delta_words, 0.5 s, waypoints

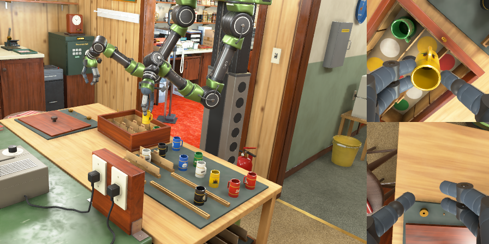R -499 507 1990, 0 100 0, 88 0 -48, 30, tips 0 -24 146, 12 23 147, -12 23 147. L -127 510 1541, 0 100 0, -19 0 -98, 28, tips 0 22 145, 12 -22 146, -12 -23 147. Base. Camera 675, 3 34 94, 100 -9 0

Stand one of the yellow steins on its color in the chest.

R open 1t500500500i500500500m500500500 L right 1 down 71 near 1 tipaway 2 close 15t500492498i500507498m500509498 B500500500
